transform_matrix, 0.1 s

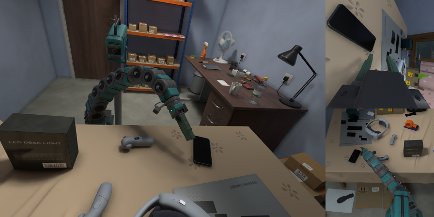R 550 483 126, 72 40 -57, 62 -1 78, 40. Camera 989 248 544, -82 20 -54, 15 98 14
matrix: -0.310 0.624 0.718 0.550 0.916 -0.007 0.401 0.483 0.255 0.782 -0.569 0.126; gripper: 0.040

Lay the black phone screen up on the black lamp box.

matrix: -0.371 0.575 0.729 0.566 0.906 0.051 0.421 0.529 0.205 0.816 -0.540 0.121
